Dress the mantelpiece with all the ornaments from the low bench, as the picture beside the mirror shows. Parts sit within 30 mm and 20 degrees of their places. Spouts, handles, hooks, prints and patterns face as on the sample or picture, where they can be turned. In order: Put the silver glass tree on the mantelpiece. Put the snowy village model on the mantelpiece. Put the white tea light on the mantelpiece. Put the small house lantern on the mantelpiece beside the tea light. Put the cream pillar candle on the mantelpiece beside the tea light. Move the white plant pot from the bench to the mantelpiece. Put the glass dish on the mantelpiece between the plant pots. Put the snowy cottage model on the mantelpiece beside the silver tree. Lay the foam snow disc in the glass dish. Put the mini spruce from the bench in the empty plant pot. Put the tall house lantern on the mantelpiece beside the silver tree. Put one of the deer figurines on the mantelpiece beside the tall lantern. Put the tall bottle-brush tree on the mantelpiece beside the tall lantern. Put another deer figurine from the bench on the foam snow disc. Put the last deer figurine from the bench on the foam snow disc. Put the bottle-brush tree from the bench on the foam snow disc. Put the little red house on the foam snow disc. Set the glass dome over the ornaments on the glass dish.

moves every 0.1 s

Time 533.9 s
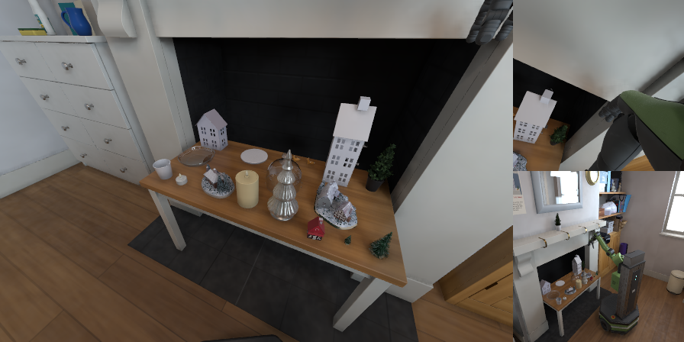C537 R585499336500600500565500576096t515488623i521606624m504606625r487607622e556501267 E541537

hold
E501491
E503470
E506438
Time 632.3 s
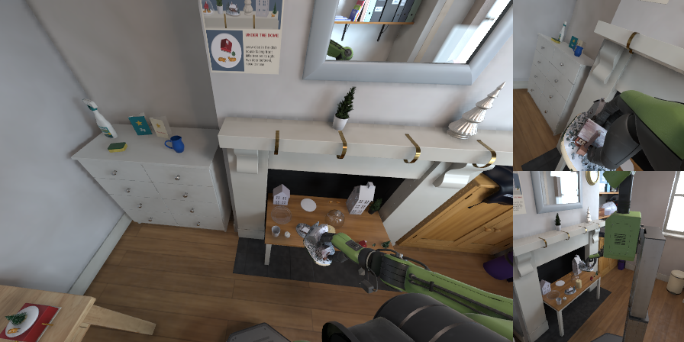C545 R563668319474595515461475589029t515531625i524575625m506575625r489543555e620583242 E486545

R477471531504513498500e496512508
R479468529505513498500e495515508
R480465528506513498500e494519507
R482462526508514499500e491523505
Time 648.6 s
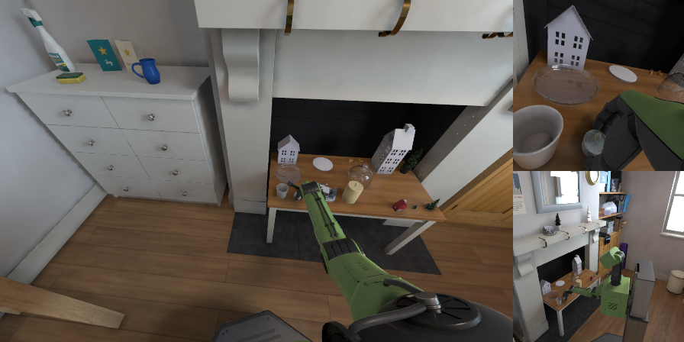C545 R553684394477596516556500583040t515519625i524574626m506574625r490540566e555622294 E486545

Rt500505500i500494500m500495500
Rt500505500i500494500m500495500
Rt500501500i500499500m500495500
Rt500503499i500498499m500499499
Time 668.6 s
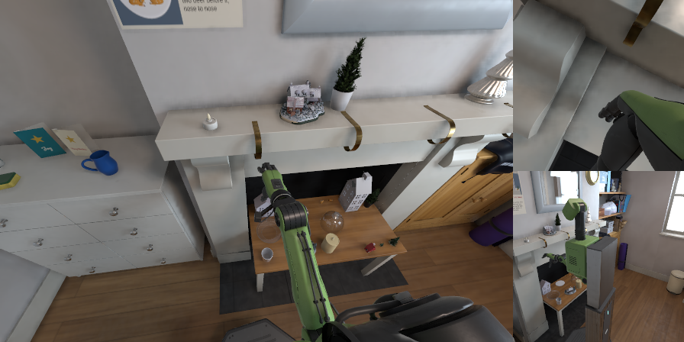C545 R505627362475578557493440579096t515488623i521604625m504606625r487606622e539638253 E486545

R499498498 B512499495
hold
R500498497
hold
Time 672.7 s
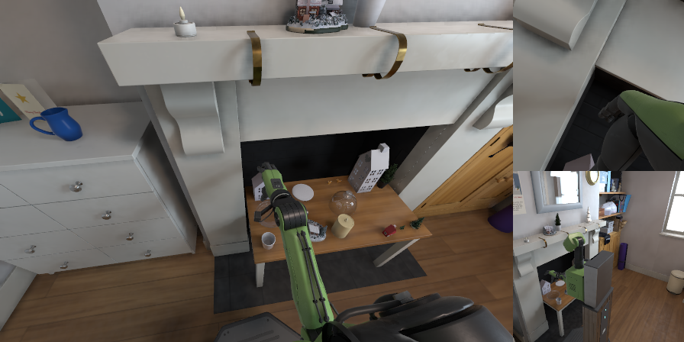C545 R505626363475578558493439579096t515488623i521604625m504606625r487606622e538638254 E486545

hold
hold
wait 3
R500506511497500498500t500505502i500497501m500497500r500497500
R501512525493500496500m500495500r500495500
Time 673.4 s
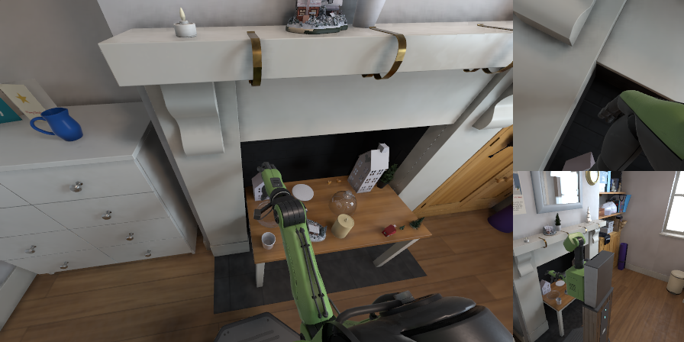C545 R505628366477580555492442581096t515490624i521602625m504604625r487604622e538638256 E486545

R502518538489501494500i500497500r500495500
R504522545486501492500t500505501i500501500m500501500
R505523547486501492500t500509501i500499500m500501500
R505523546486501492500t499500500i500504499m500499500
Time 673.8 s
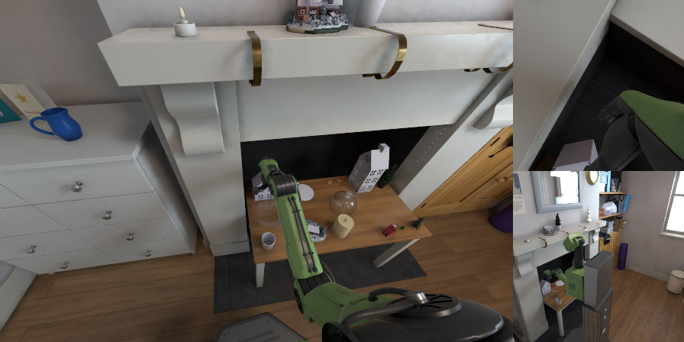C545 R507638385487592538488461591087t515499625i521598627m504603625r488601622e537632276 E486545

R505522542486501493500t500503501i500501500m500496500
R505521538487501494500t500495499i500503499m500498500
R505520534489501495500t500502500i500502500
R505519529491501496500t500507500i500498500m500499500
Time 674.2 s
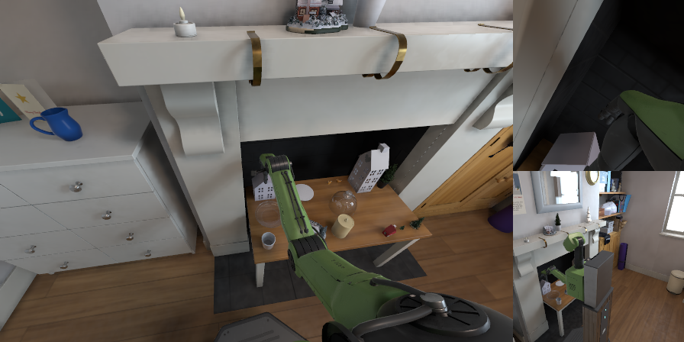C545 R509648400496598520487480597089t515497625i521602626m504600625r488601622e534622296 E486545

R504517521493500497500t500497499i500500499m500500499
R503514514495500498500i500503499m500501500
R502508507498500499500m500501500
hold
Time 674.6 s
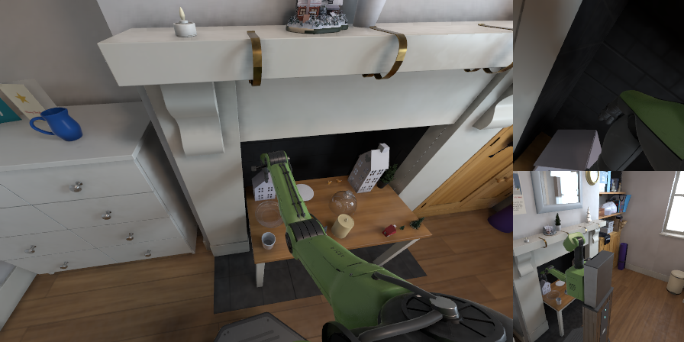C545 R510653405498599513487487598092t515494624i521600626m504601625r488601622e532615304 E486545

hold
hold
R500510501
R501520501
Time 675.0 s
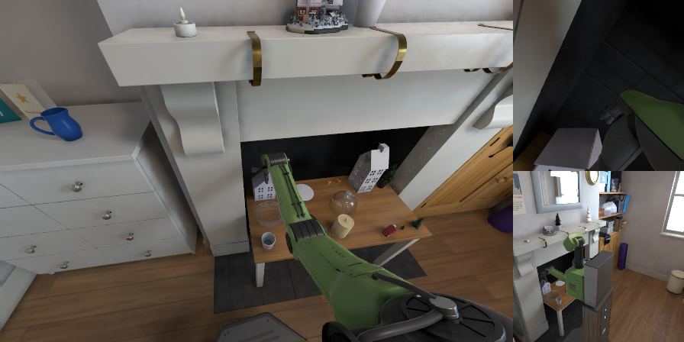C545 R510656405498599514487486598092t515493624i521601626m504601625r488601622e532615304 E486545

R500523501
R500520502
R499515502
R500511501
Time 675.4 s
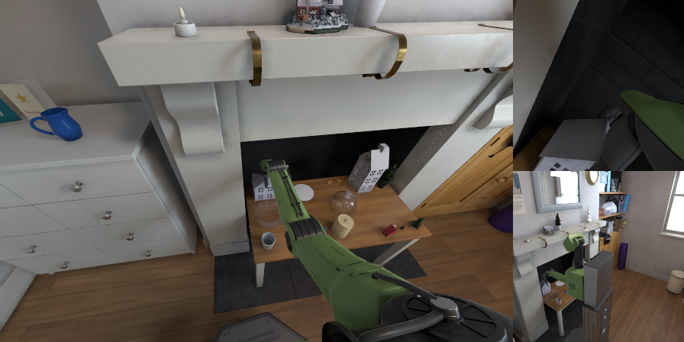C545 R510664406498599514486486598092t515493624i521601626m504601625r488601622e532614304 E486545

R500509500
R500508500
R500506500i500502499
Ri500503498
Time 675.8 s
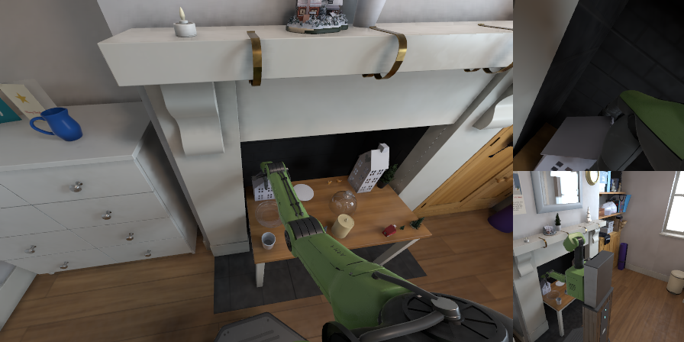C545 R510666406498599514486486598093t515493624i521601626m504601625r488601622e532614305 E486545

hold
Rt500505500m500496500r500496500
Rt500506500m500495500r500495500
Rt500505500m500495500r500495500
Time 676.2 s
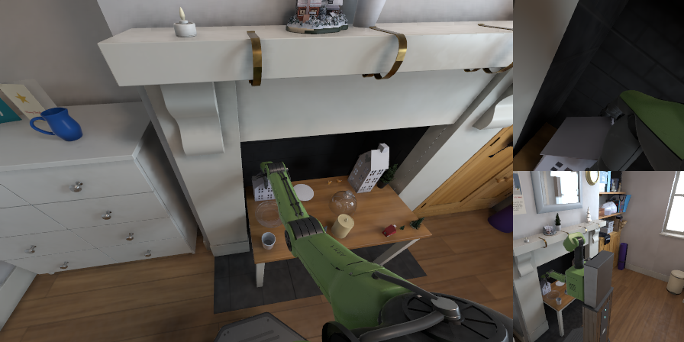C545 R510666406498599514486486598085t515498624i521601626m504597625r488597622e532614305 E486545

Rt500505500m500495500r500495500
Rt500505500m500495500r500495500
Rt500505500m500495500r500495500
Rt500505500m500495500r500495500
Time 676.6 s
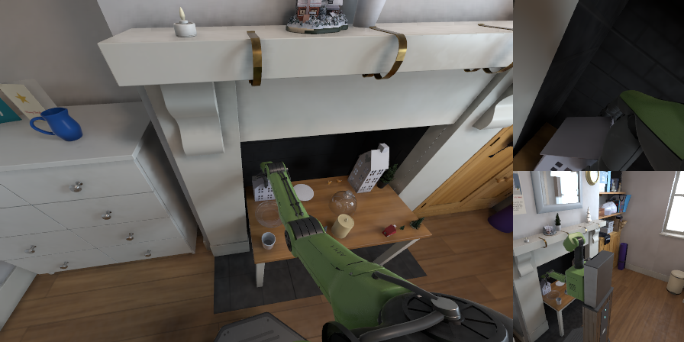C545 R510666406498599514486486598077t515504624i521601626m504591625r488591622e532614305 E486545

Rt500505500m500495500r500495500
Rt500505500m500495500r500495500
Rt500499500m500495500r500499500
Rt500499500m500495500
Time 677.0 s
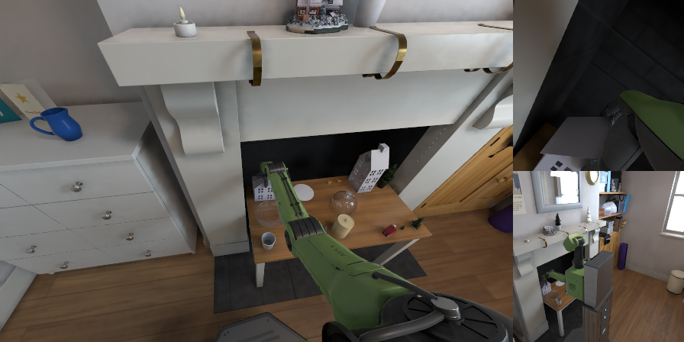C545 R510667406498599514486486598072t515506624i521601626m504584625r488588622e532614305 E486545

Rm500495500
Rm500495500
Rm500499500
Rt500514500i500496501m500497499r500499500
Rt501529497i500488503m500493499r500497500
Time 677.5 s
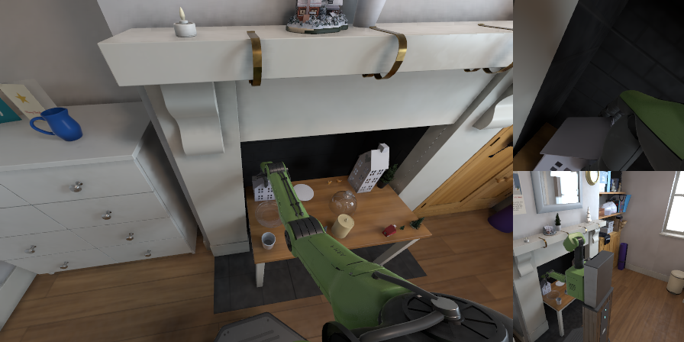C545 R510666406498599514486486598069t515506624i521599626m504582625r488587622e532614305 E486545

Rt502539493i500481503m500489498r500496500
Ri499484502m500488497r500497500
R500500500t502538492i499484502m501487497r500494500
Rr500496500
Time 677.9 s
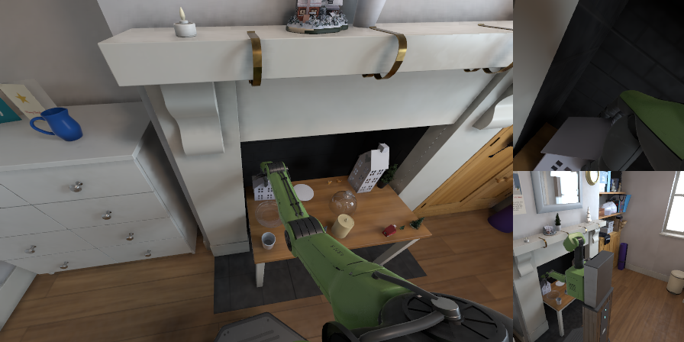C545 R510666406498599514486486598064t515508625i521595627m504580625r488585622e532614305 E486545

Rr500499500
Rr500501500
hold
R500498500r500497500
R500493500r500495500
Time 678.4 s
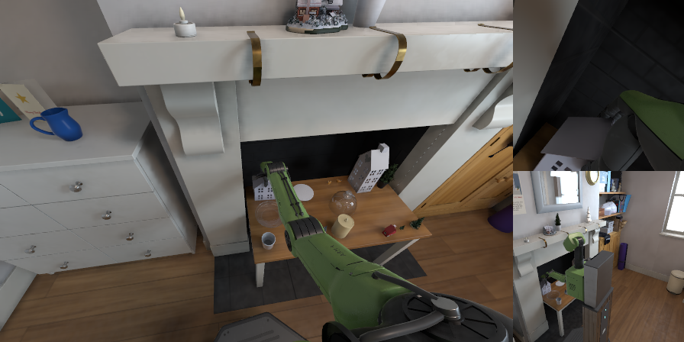C545 R510666406498599513486487598064t515508625i521595627m504580625r487586622e532614305 E486545

R500486500
R500480501i498486502r500499500
R500476498r500501500
R500472495501501501500
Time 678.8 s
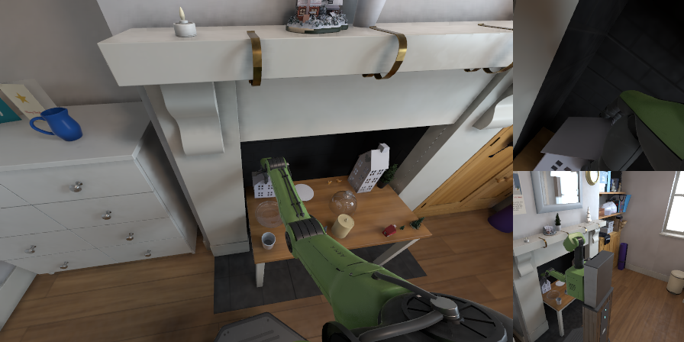C545 R510659406498599514487486598064t515508625i521594628m504580625r488585622e532615304 E486545

R502470488502501501500t502539491r500496500
R503468481
R504466476501501501500
R504465472501501501500r500498499
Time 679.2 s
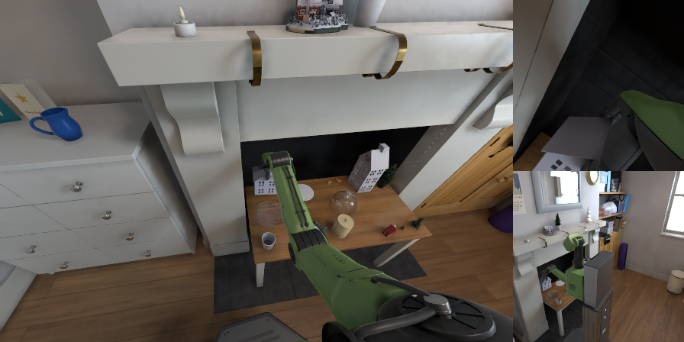C545 R511645398497599516488484598064t516509625i520595627m504580625r488585622e535620298 E486545

R504464468500501501500
R504463466500501501500m501488498r500499500
R505463465500502501500
R505464464
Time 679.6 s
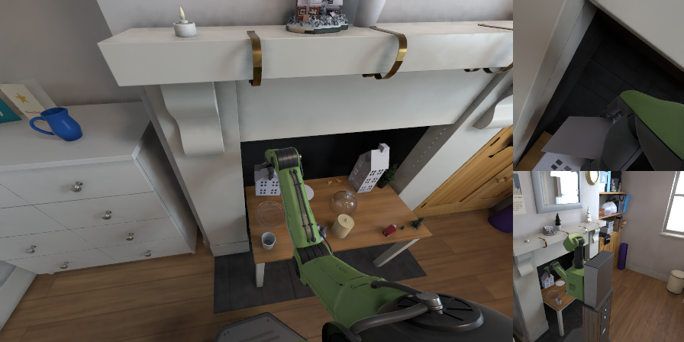C545 R514629384496598517491482598064t516509625i520595627m504581625r488586622e537624292 E486545

R504464464500502501500r500495500
R504464465500502502500
R504468469
R503475475500501501500r500499500
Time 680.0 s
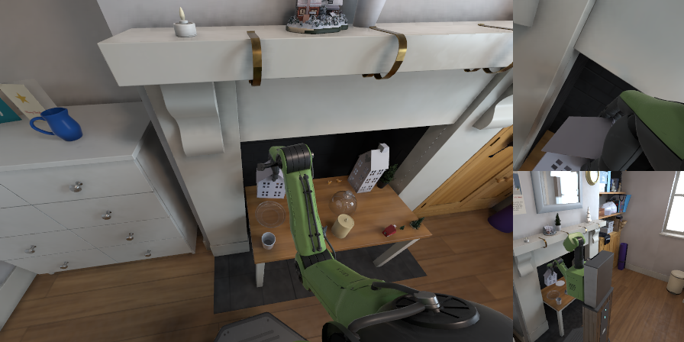C545 R516614369494598518494481598064t516509625i520595627m504580625r488585622e538626290 E486545

R502483484
R501492493
Rr500496499
hold
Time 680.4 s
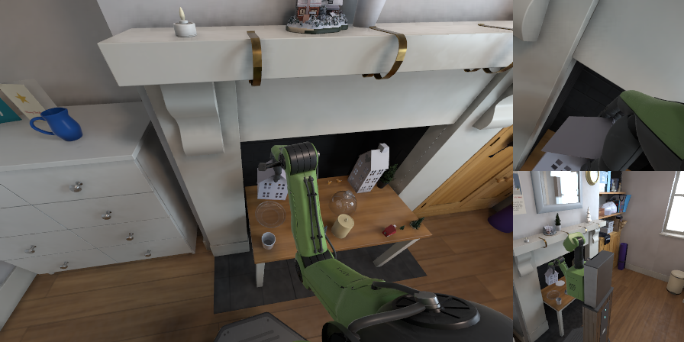C545 R516610364494598518494481598064t516509625i520595627m504581625r488585622e538625290 E486545

Rt501538491r500498500
Rr500501500 B497500503
B487500511
Ri500487501r500496500 B473499523
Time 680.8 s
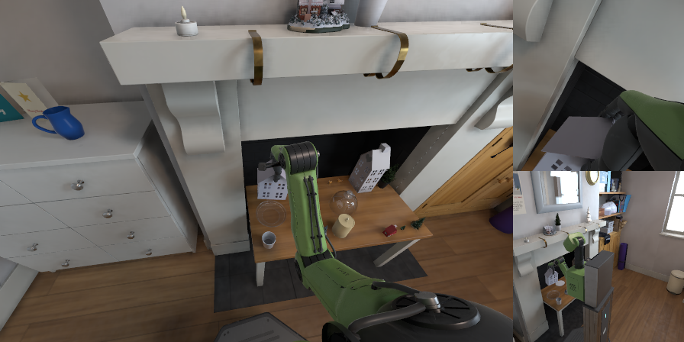C545 R516611364494598518494482598064t516509625i520595627m504581626r488586622e538625290 E486545

R499497497 B460499535
B450498543
Rr500499500 B443498548
Rr500502500 B440497551
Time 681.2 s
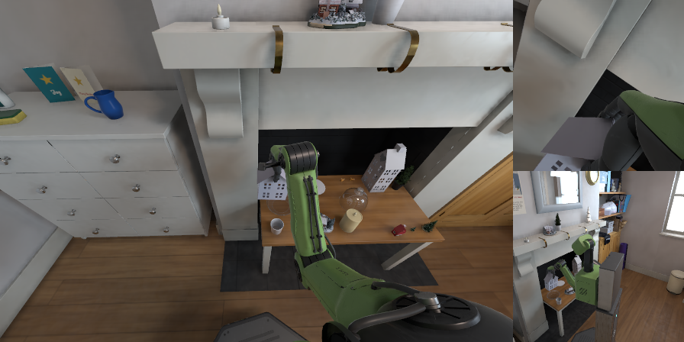C545 R516610364494598518494482598064t515508624i521595627m504580626r488585622e538625290 E486545

B441497551
Rr500497500 B445497548
Rr500495499 B453498539
B463499530
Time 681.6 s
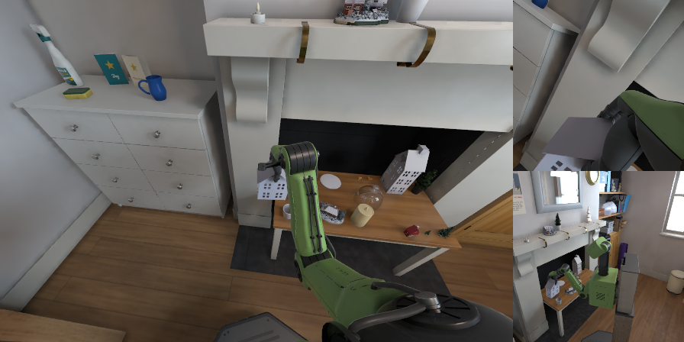C545 R516610365494598518494481598064t515508624i521595627m504580626r488585622e538625291 E486545

Rt502539492r500499500 B476499520
Rr500502500 B490500509
R500501502
Ri499488502m500489498r500497500
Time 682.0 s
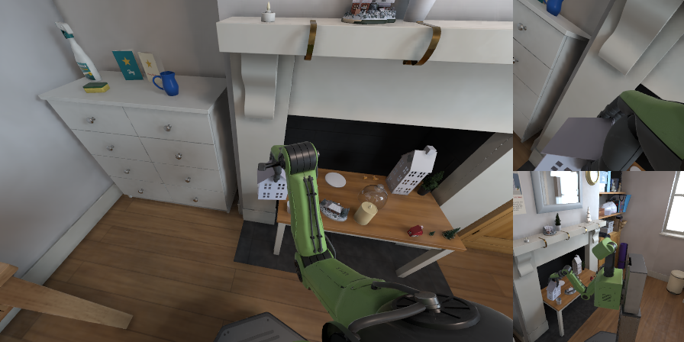C545 R516610364494598518494481598064t515508624i521595627m504580626r488586622e538625291 E486545

Rr500495500
hold
Rm501488497r500499500
Ri499488501r500501500
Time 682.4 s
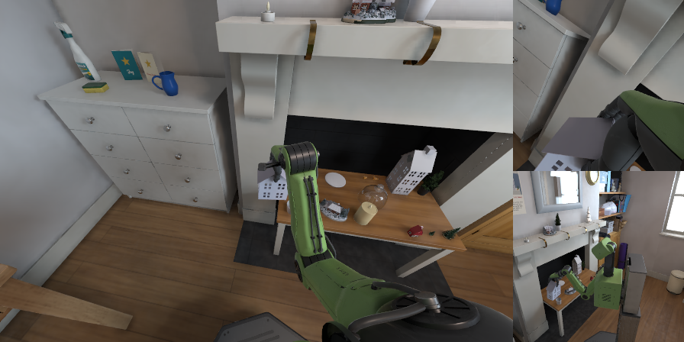C545 R516610364494598518494481598064t515509625i521595627m503580626r488585622e538625291 E486545

Rr500499500
Rm501487497r500495500
hold
hold
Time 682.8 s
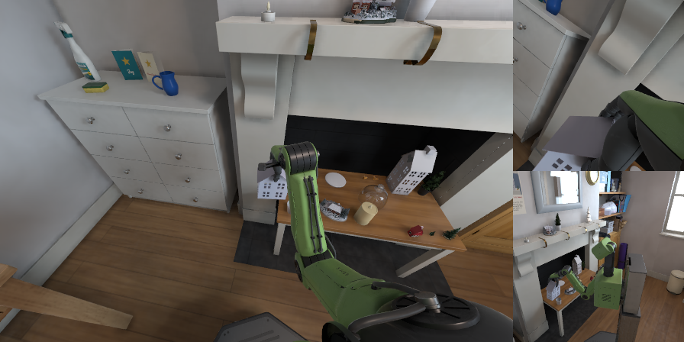C545 R516610364494598518494481598062t516510625i520593627m504582626r488585622e538625291 E486545

R500498500
R500495500e500495500
R500491500e500492500
R500488499e500489500
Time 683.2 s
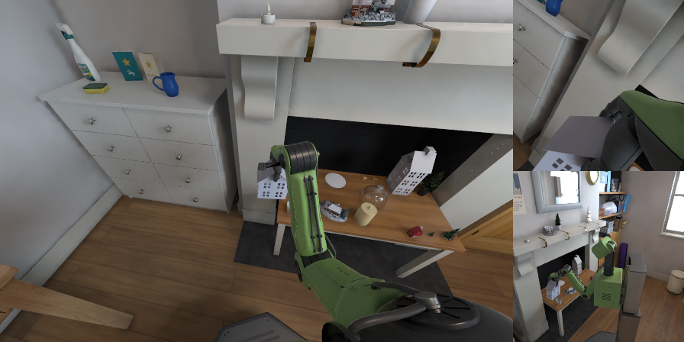C545 R516610364494598518494481598062t516510625i520593627m504582626r488585622e538625291 E486545

R500486499e500486500
R500482500e500482500
R500480500e500480500
R500477500e500479502
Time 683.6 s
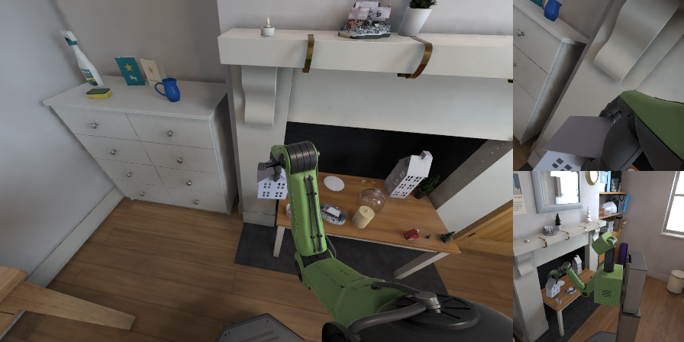C545 R516610364494598518494481598062t516510625i520593627m504582626r488585622e538625291 E486545

R500474499e499477504
R500475499e499478503
R500478500e500479501
R500480500t500537492m501485497r500496500e500479500
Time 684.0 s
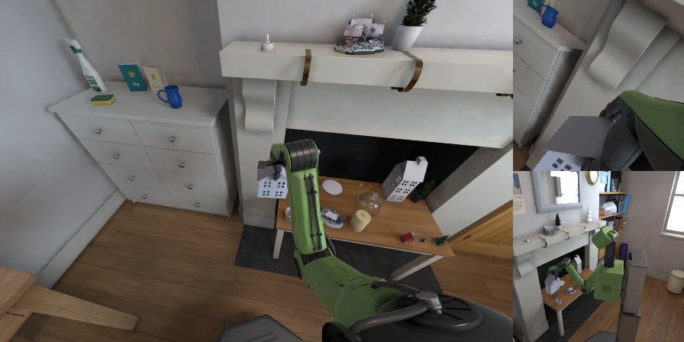C545 R516609364494598518494481598062t516510625i520593627m504582626r488585622e538624292 E486545

R500478500e500479501
R500480499e500480500
R500479499e500480500
R500479500e500480500
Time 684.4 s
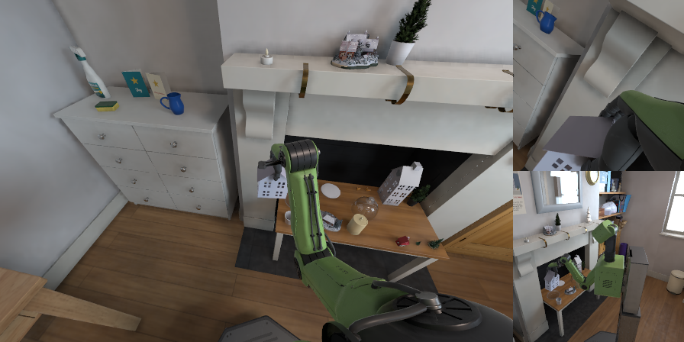C545 R516609364494598518494482598062t516510625i520593627m504582626r488585622e538625292 E486545

R500479500e500479500
R500479500e500479500
R500478500e500479501
R500478500e500479501
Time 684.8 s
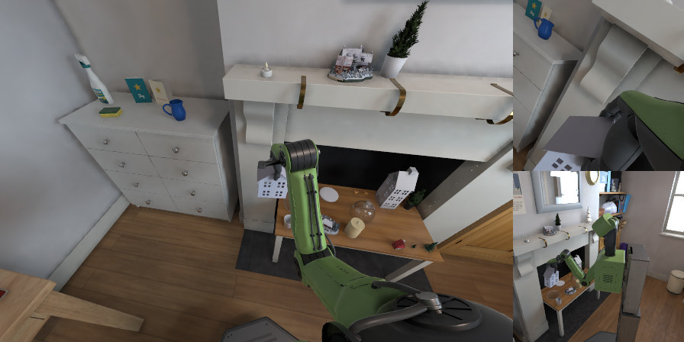C545 R516609364494598518494481598062t516510625i520593627m504582626r488585622e538624292 E486545

R500479499e500480500
R500480499e500480499
R500479500e500479500
R500478500e500479500
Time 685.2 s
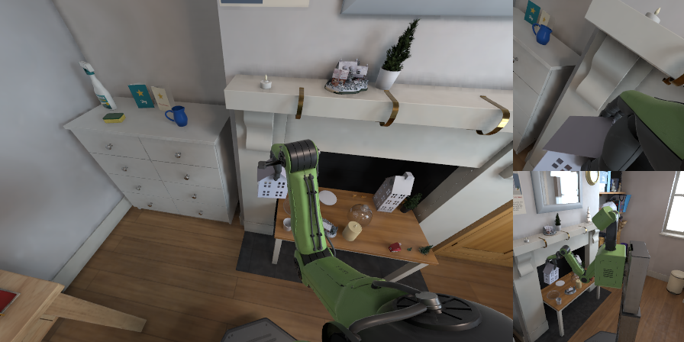C545 R516609364494598518494482598062t516510625i520593627m504582626r488585622e538625292 E486545

R500477500t499537491i500491501e500478501
R500478499e500479500
R500479499e500479500
R500479500e500479501
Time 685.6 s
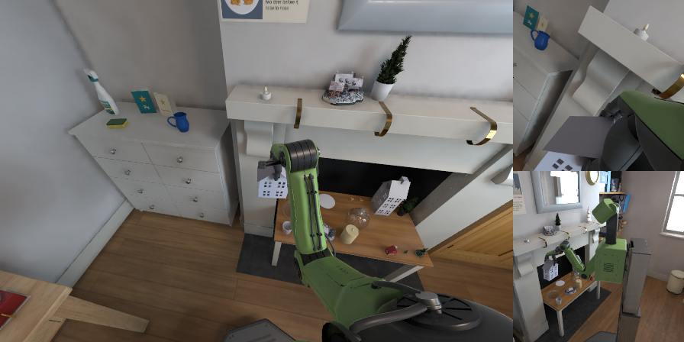C545 R516609364494598518494482598062t515510625i520593627m504582626r488586622e538625292 E486545

R500479500e500479501
R500479500e500480500
R500479499e500479501
R500479499e500480500
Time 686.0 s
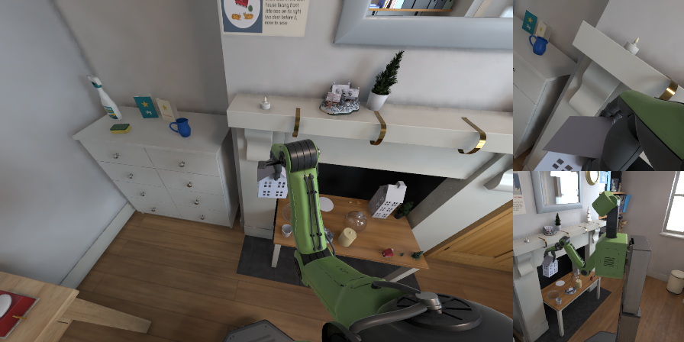C545 R516609364494598518494482598062t515510625i520593627m504582626r488586622e538624292 E486545

R500478500e500479501
R500480500e500480500
R500480500e500480500
R500479500e500480500
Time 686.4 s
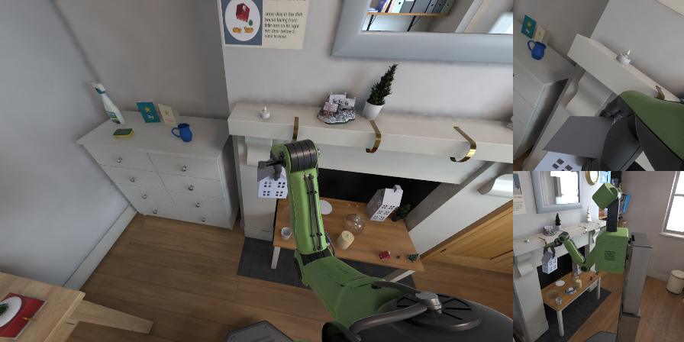C545 R516609364494598518494482598062t515510625i520593627m504582626r488586622e538625292 E486545

R500478500e500479501
R500479499e500480500
R500479499e500480500
R500479499e500480500
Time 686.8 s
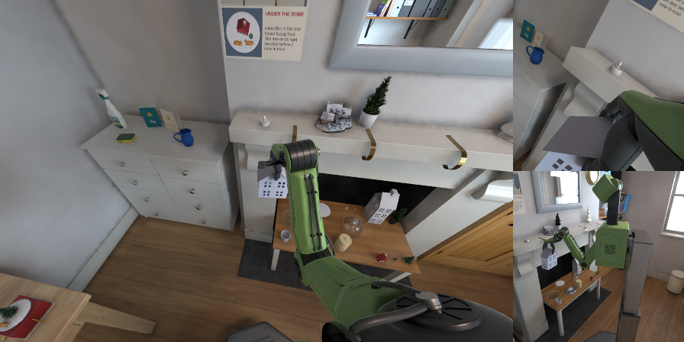C545 R516609364494598518494481598062t515510625i520593627m504582626r488586622e538625292 E486545

R500480500e500480500
R500479500e500480501
R500480500e500480500
R500480500e500480499
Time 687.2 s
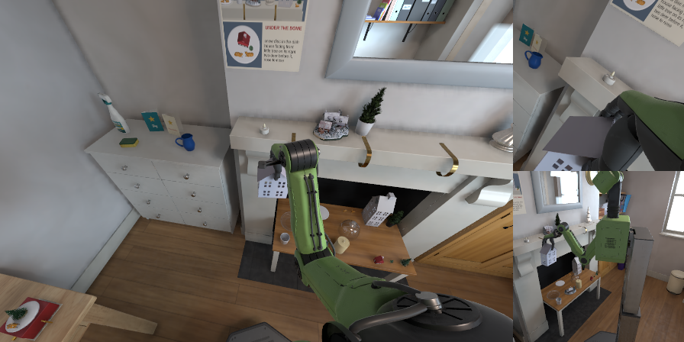C545 R516609364494598518494481598062t515510625i520593627m504582626r488586622e538624292 E486545

R500482499e500481498
R500484499e501482497
R500487500e501485497
R500490500t500536492i500492501r499495499e500490499
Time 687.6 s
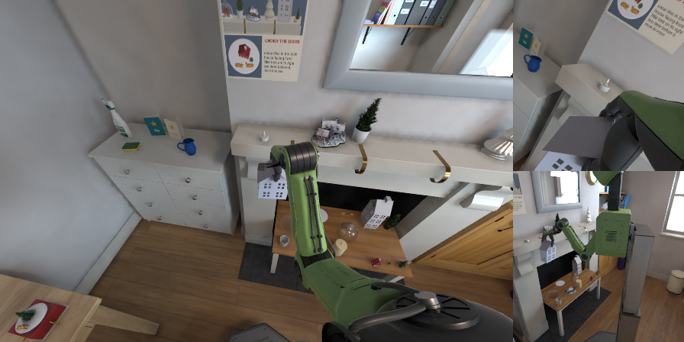C545 R516611364494598518494482598062t515510625i520593627m504582626r488586622e538625290 E486545

R500493500e500495501
hold
Rr499497500
hold
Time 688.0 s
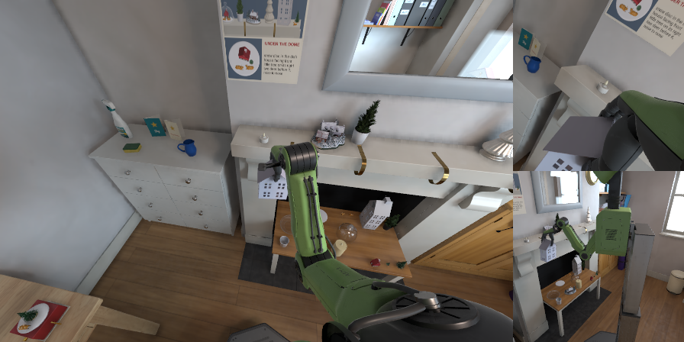C545 R516611364494598518494482598062t515510625i521593627m504582626r487586622e538625290 E486545

hold
R499497499m501485497r500495500
R500494499e500495500
R500493500e500493499
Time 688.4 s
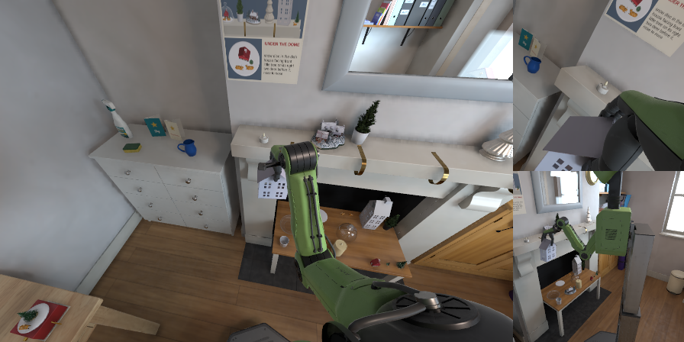C545 R516610364494598518494482598062t515510625i521593627m504582626r487586622e538625291 E486545

hold
hold
hold
hold
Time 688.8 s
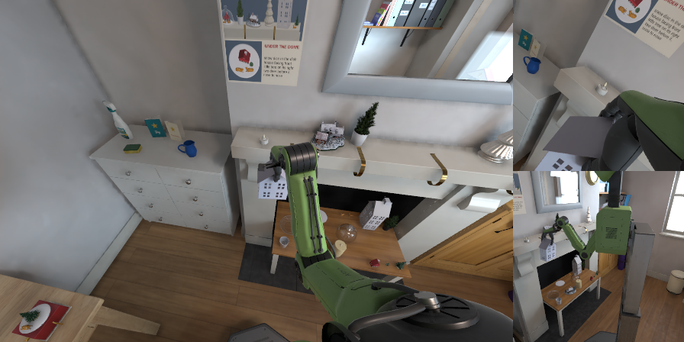C545 R516611364494598518494481598062t515510625i521593627m504582626r487586622e538625290 E486545

R499486497502500501500
R498473495504500502500
R497462494506500502500
R496455494508500503500
